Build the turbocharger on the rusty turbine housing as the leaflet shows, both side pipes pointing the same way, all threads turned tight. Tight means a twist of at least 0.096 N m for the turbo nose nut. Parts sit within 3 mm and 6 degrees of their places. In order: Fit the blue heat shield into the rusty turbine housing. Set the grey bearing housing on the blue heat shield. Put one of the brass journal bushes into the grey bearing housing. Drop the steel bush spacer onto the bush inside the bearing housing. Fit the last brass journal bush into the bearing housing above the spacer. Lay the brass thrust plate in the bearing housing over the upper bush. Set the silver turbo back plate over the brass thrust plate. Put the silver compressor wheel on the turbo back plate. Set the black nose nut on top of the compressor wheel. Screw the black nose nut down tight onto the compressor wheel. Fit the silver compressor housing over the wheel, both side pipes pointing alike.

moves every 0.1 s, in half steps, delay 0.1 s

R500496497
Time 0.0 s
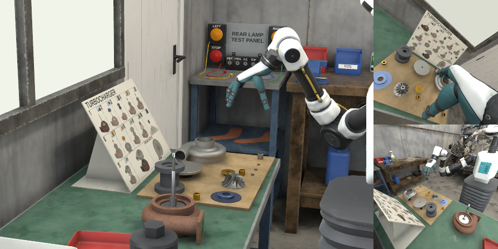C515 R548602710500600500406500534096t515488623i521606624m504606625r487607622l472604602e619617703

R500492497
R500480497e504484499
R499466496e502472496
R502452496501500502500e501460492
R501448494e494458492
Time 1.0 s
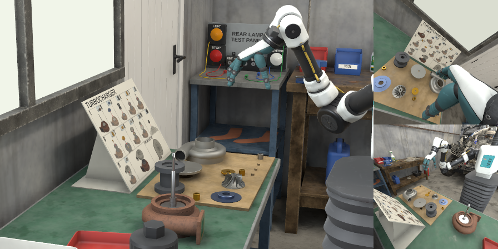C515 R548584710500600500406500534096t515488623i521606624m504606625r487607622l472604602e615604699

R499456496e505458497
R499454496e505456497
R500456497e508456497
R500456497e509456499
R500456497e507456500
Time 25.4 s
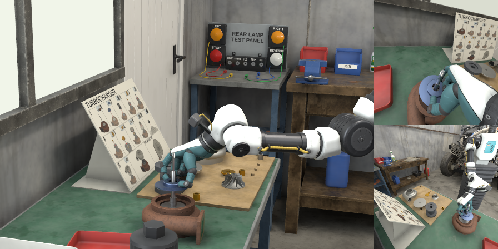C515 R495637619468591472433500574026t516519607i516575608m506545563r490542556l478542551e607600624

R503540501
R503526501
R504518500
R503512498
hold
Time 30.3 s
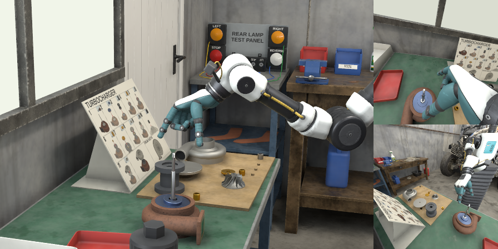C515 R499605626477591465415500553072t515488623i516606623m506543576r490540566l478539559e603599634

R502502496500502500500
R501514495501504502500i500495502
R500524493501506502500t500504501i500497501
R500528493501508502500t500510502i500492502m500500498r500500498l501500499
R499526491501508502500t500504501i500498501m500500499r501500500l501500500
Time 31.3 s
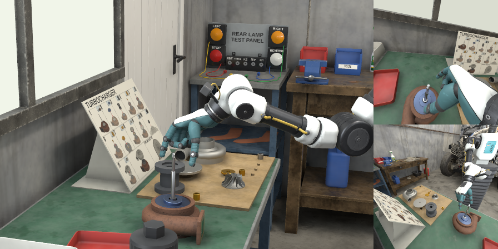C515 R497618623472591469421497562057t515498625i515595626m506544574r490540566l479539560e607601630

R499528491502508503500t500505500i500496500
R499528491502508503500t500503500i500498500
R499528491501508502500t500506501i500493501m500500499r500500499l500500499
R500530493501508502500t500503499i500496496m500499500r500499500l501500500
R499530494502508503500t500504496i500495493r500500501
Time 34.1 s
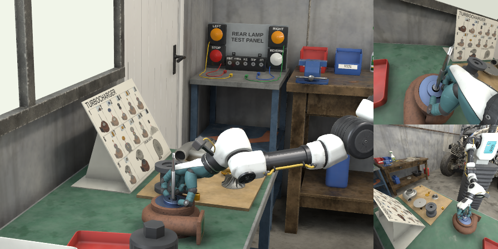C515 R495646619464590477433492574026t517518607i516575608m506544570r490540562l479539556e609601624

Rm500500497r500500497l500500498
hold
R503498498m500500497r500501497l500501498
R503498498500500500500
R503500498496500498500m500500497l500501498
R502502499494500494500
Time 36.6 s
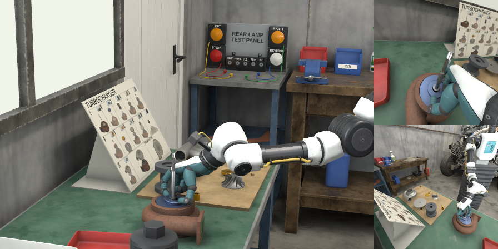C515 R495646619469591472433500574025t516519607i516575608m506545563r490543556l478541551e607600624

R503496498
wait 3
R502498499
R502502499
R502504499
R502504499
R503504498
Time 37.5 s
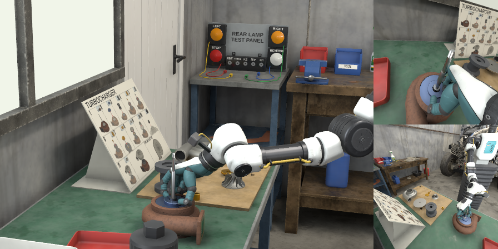C515 R495646618469591472433500574025t516520607i516575608m506545563r490543556l478541551e607600624

R503506498
hold
hold
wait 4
Rt500504499i501495498
Rt501500500i500499500
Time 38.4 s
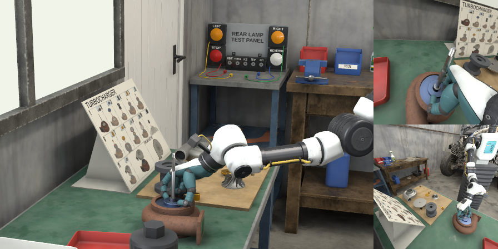C515 R495647618469591471433500574025t517520606i516575608m506545563r490543556l478541551e607600624

Rt499498501i500502500
Rt499496502i500503500
hold
hold
R503486498t498497501
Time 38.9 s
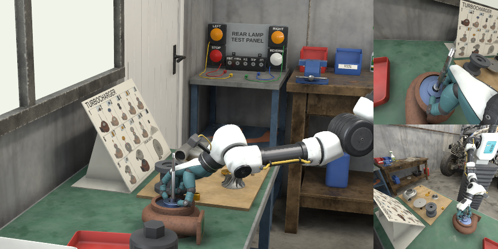C515 R495647619469591472433500574029t518518607i516578608m506545563r490543556l478541551e607600624

R504458500
R507424503501494502500t499499500i500501501m500499502r500499501l500499501
R511402510501486502500i500501500m500499506r500499502l500499504
R513390518500480500500m500498507r500498506l500499503
R512384521500476500500m500499507r500499504l501499506
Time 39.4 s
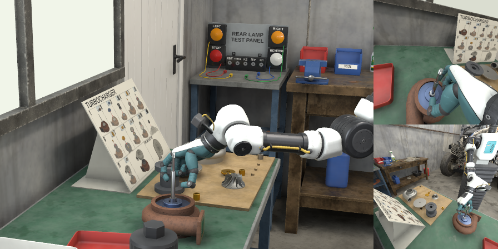C515 R496632620470591470429500570031t516516608i516579608m506544566r490542557l478540554e608601625

R512388521500474500500t500499500i500499500m500500506r500497504
R513402518500476500500r500498503l501499504
R511420514500482500500r500499503
R508440509500486500500
R506460506500492500500m500500501
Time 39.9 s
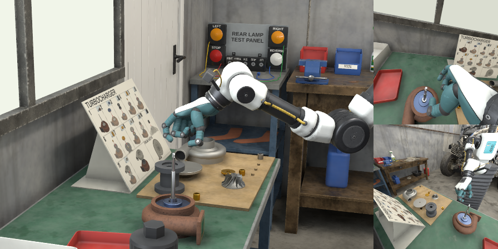C515 R499608625476591465417500556031t516515608i516578608m506543574r490539564l479539559e604600633

Rr500501501
Rr500501501
Rr500501501
Rr500500501
R503496498
Rt500498503i500503505m500500504
Rt502492512i501512514m499505522
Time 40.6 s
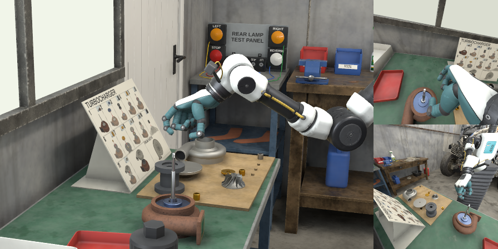C515 R499605625477591464416500553031t516515608i516579608m506543575r490540566l479539559e603599634

Rt500483515i502521515m499527543
Rt497477511i504522509m500552544
Rt499483504i505511503m501555527
Rt500490500i503505500
Rt500496499i504502500m501517500
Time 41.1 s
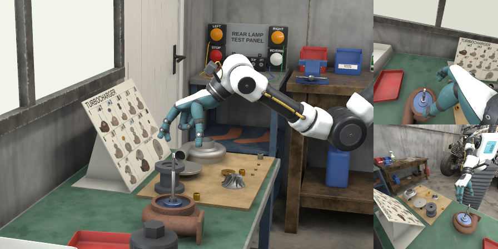C515 R499605625477591464416500554094t516491624i521604624m506596626r490540566l479539559e603599634

hold
Ri502500500
hold
R499504514503496498500
R497514537507494496500
R492526563513490494500
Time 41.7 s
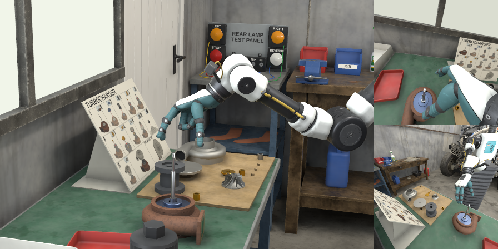C515 R499606626478591465415500553096t515488623i524605624m506606625r490540566l479539559e603599635

R488534580517486494500
R487540590521484492500
R488540592521486492500
R489540593521486492500
R488540592522486494500
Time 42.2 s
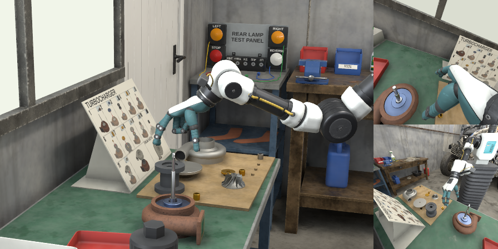C515 R496615644487596475410499544096t515488623i524606624m506606625r490540566l479539559e601596649

R488540592522484494500
R488542589520486495500
R489536582519488496500
R491530571517488497500
R494522555514490496500
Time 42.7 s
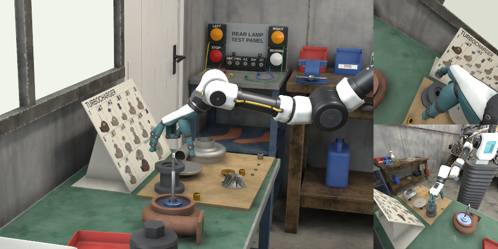C515 R492627671495600493405498530096t515488623i524606624m506606625r490540566l479539559e598591659

R498516539511494498500
R499508522507496500500
hold
R503496501
hold
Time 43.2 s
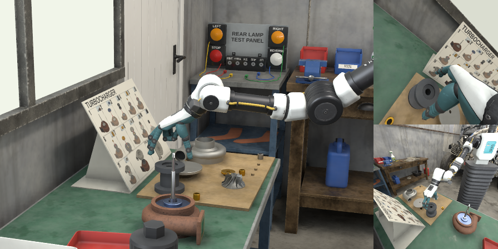C515 R491632681497600501403497524096t515488623i524606624m506606625r490540566l479539559e595588661

hold
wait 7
R505516497
R505538497
R504546500
R503538501
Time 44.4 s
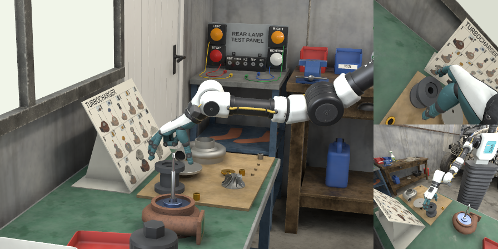C515 R491637680497600500403497524096t515488623i524606624m506606625r490540566l479539559e596588660

R502530499
R503526498
R503514498
R503504498
hold
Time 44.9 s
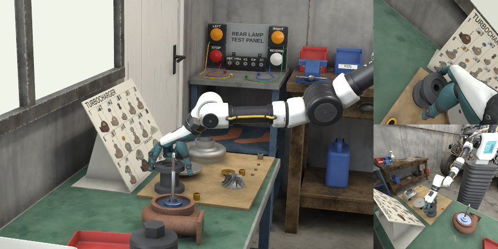C515 R491645681497600500403497524096t515488623i524606624m506606625r490540566l479539559e595588658

Rt500511501i500492501m500494500
Rt500517501i500484501m500488500
Rt500516501m500488500
Rt500506500i500503500m500488500
Rt500508501i500496501m500499500
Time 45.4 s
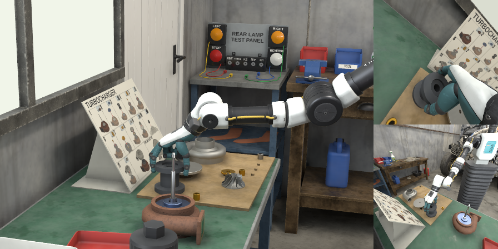C515 R491645681497600500403497524079t515500624i524595625m506594625r490540566l479539559e594588658

Rt501522500i499487501m500494500r500501498l500500498
Rt502536497i499476501m500488499r500500497
Rt502539495i498478500m500484498l501500497
Rt502540494i498476500m500483498r500500497
Rr500500497l501501497
Rt502537495i498477500m500485498
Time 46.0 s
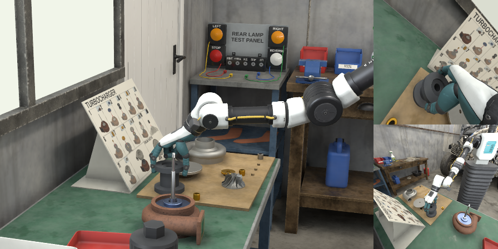C515 R491645680498600500403497524075t515504624i524595625m506592625r491540562l479539556e594588658

Rt502534496i498480501m500486499r500500497l500500498
Rt502532497i498482501m500487499l500500498
Rt502530497i498483501m500489499r499501497l500500498
Rt502529498l500501498
Rt502528498
R504490500m500490499r500501499l500501499
Rt502527498l500501499
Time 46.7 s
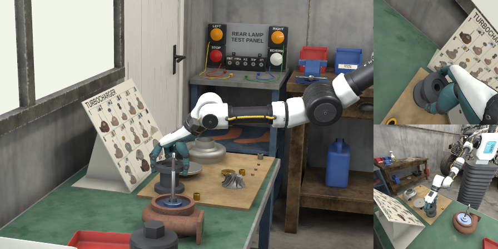C515 R491645681498600500403498524075t515503624i524595625m506592625r490541557l479541552e594588658

Rr500502499
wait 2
R503482498
R503474498
R503468498
R501462497
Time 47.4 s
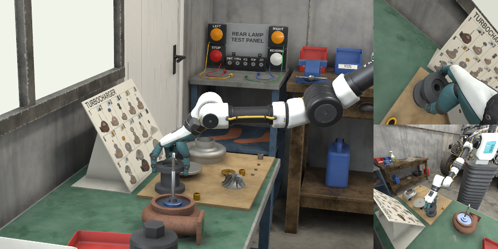C515 R492645681498600500403498524076t515503624i524595625m506592625r490543556l478541551e595588658

R501462497t501529498i499484501m500489499
hold
R503468498
hold
Rt501530498i498483501
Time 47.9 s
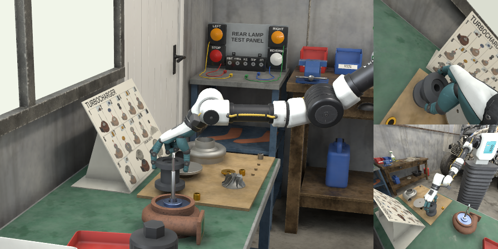C515 R492642681498600500403498524076t515503624i525595625m506592625r490543556l478541551e596589659

hold
R504468495
R505442492t501532497m500488499
R505416481501498502500t501533497i498482501
R507404461501492502500t502534497i498481501m500487499
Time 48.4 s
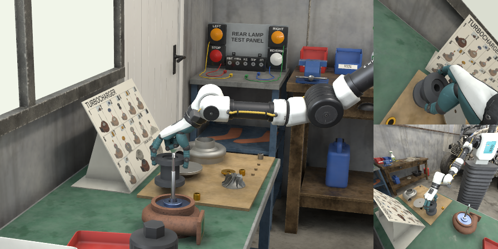C515 R491638680498600500403498524076t515503624i524595625m506592625r490543556l478541551e596589660

R508400439500488500500
R507402423500486500500
R508402416501484502500t502535496m500486499
R509406415499484503500t502536496
R511408414498484501500i498480501
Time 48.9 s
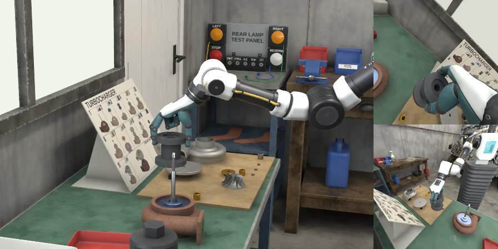C515 R492618666498600501401498515076t515503624i524595625m506592625r490543556l478541551e596590657

R510414412500484500500
R509418406500482500500
R511426402500484500500
R512432399499484503500
R512438399499484503500
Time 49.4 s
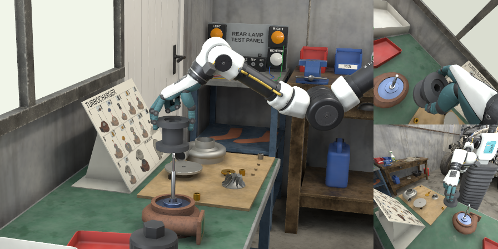C515 R494601643498600500400498501075t515503624i524595625m506592626r490543556l478541551e592588644

R511446407500486500500t502537495m500485498
R510450417500488500500
R508466437500490500500
R506484459
R505496481t502535496m500486499
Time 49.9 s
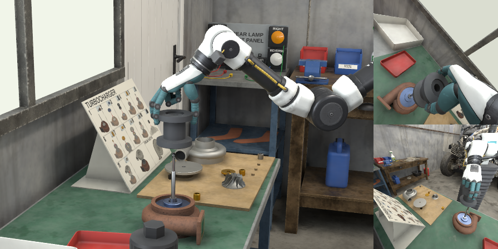C515 R496592623498600500401498490075t515503624i524595625m506592626r490543556l478541551e590584629

R505492492499498503500
hold
hold
hold
hold
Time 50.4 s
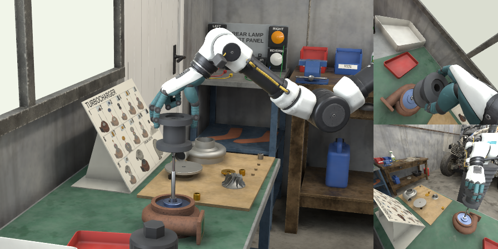C515 R496594619497600500401497487076t515503624i524595625m506592626r490543556l478541551e591585627

hold
R503486498
hold
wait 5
R505488497502500499500
R503492498
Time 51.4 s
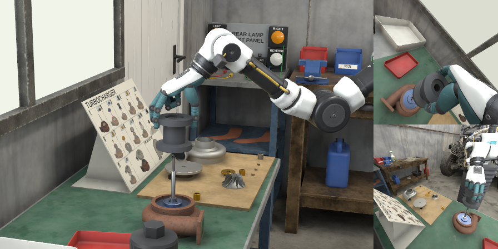C515 R496594619497600499401497488076t515503624i524595625m506592626r490543556l478541551e591585627

R502500496502500499500
R503508498
R505524497
R506534499
R504540500
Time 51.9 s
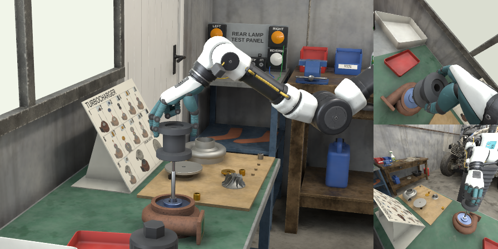C515 R496601619499600500401499487076t515503624i524595625m506592626r490543556l478541551e592587627

R503542498
R503542498
R505542497
R504542500
R504540500
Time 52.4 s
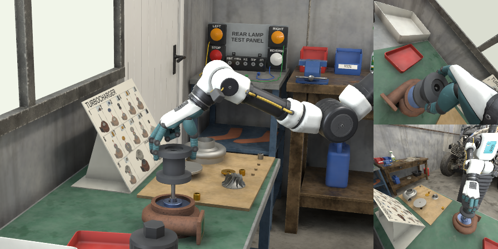C515 R496616619499600500401499488076t515503624i524595625m506592626r490543556l478541551e596592628

R503534498
R503526498
R503516498
R503504498
R503494498
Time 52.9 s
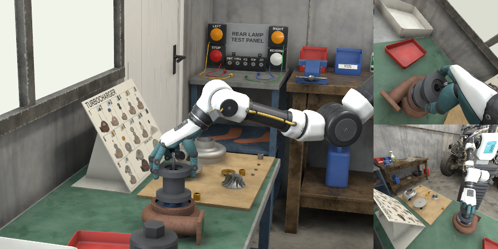C515 R496627619499600500401499488076t515503624i524595625m506592626r490543556l478541551e599595629

hold
hold
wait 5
R504486500
R503488501
R503490501
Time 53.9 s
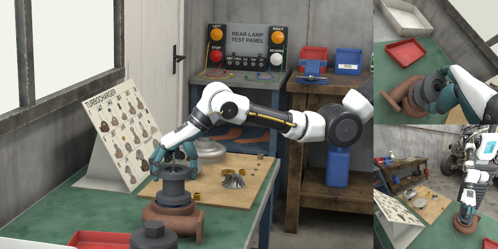C515 R496628619499600500401499488076t515503624i524595625m506592626r490543556l478541551e599595629

R502490499
R503490498
R503490498
R503490498
R503490498
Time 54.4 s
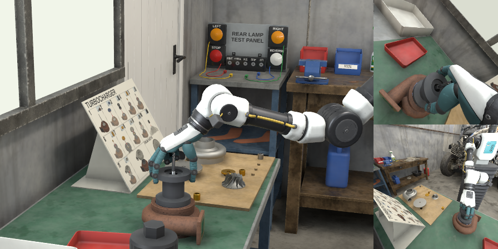C515 R496629619499600500401499488076t515503624i524595625m506592626r490543556l478541551e599595629

hold
R504486500
hold
hold
R503484498
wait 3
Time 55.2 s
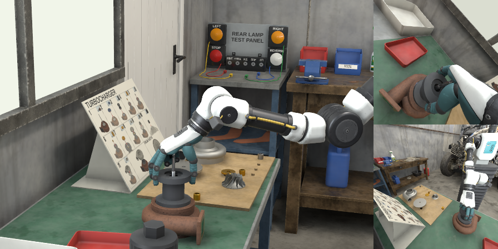C515 R496631619499600500401499488076t515503624i524595625m506592626r490543556l478541551e600595629

hold
R503486498
R503488498
R503490498
R503490498
hold
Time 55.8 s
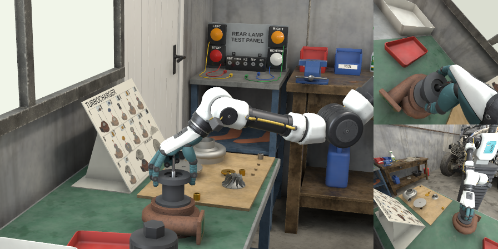C515 R496631619498600500401499488075t515503624i524595625m506592626r490543556l478541551e600595629

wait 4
R504484500
R504480500
hold
hold
hold
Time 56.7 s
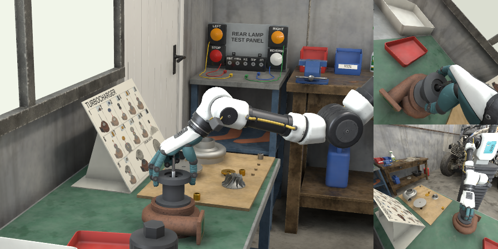C515 R496631619499600500401499488076t515503624i524595625m506592626r490543556l478541551e600595629

R504484500
R503488498
R503490498
hold
hold
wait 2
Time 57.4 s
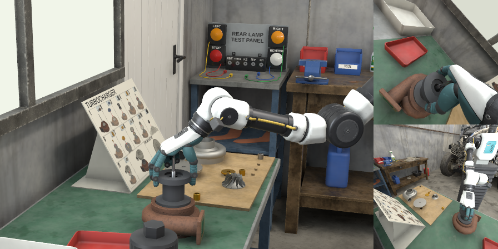C515 R496631619498600500401498488075t515503624i524595625m506592626r490543556l478541551e600595629

hold
R503484501
R503480501
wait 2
R503482498
R503484498
R503488498
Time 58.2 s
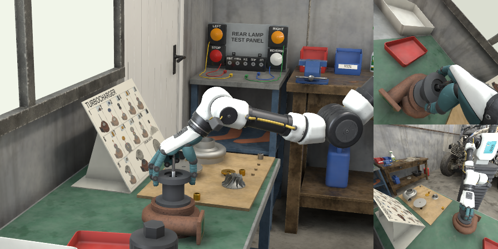C515 R496631619499600500401499488076t515503624i524595625m506592626r490543556l478541551e600595629

R503490498
hold
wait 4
R503484498
R503480498
hold
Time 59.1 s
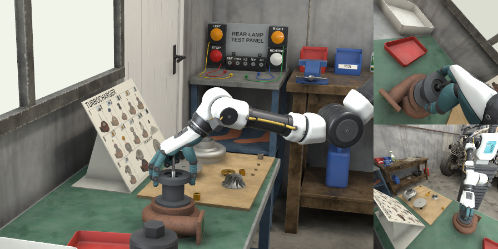C515 R496631619498600500401499488075t515503624i524595625m506592626r490543556l478541551e600595629

R503480498500500500500
R503482498
R503484498
R503488498
R503490498
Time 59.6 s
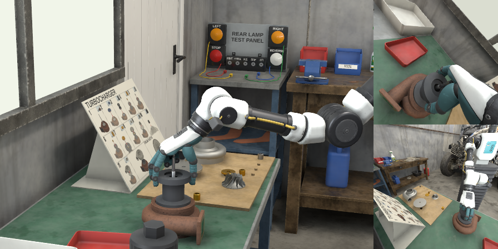C515 R496631619499600500401499488075t515503624i524595625m506592626r490543556l478541551e600595629

hold
hold
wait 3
R503500501t500518500i499490501m500493500
Rt500499500i500499500m500499500
R504500500t500498500i500502500m500502500
